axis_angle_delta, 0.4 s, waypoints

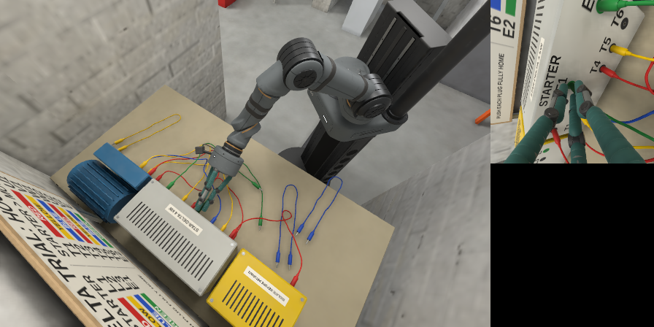R 658 297 127, 64 58 -50, 40 -81 -43, 16. Base. Camera 585 518 831, -13 -43 -90, -97 25 3

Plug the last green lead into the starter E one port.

position: -0.1 0.0 0.0; rotation: 0.00 0.00 1.00 0.5; gripper: 3.1
base: 0.0 0.0 0.0
